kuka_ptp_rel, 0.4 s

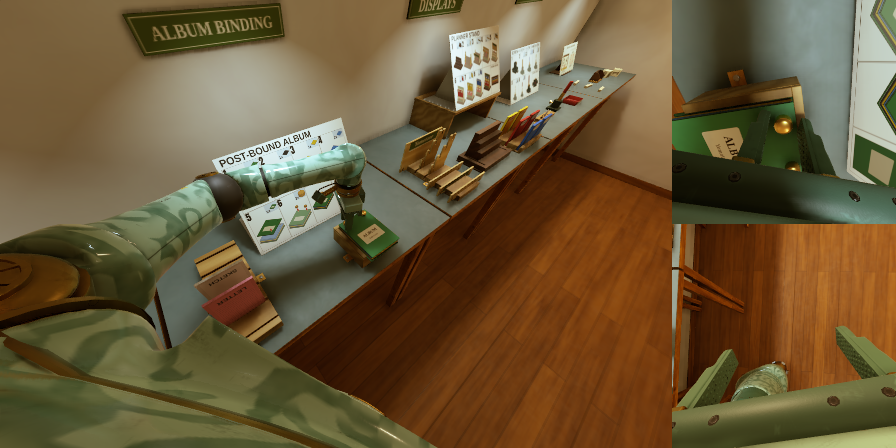R joints 53 120 -22 132 -100 93 11, 305 -433 421, 42 -10 -90, -21 -98 1, 110. L joints 65 29 -68 75 99 -109 27, 534 200 88, 0 0 -100, 76 65 0, 32. Torso joints 417. Base. Head 26 49. Camera 112 34 591, 59 28 -75, 43 -90 0

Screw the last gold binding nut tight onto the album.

L: PTP_REL {A1 1.61, A2 0.66, A3 -2.86, A4 -0.01, A5 0.98, A6 2.18, A7 46.60}
